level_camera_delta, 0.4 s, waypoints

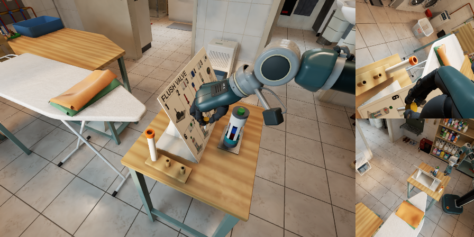R 81 338 336, 2 96 28, -100 1 4, 8, tips 15 34 124, 24 55 125, 6 60 125, -10 41 57, -21 41 51. Base. Head -3 45. Camera 575, 0 70 71, 100 0 0

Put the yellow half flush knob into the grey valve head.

R571459550500522499492t502521492i497490496m500489495r500502499l500500500 B500500500 E501500
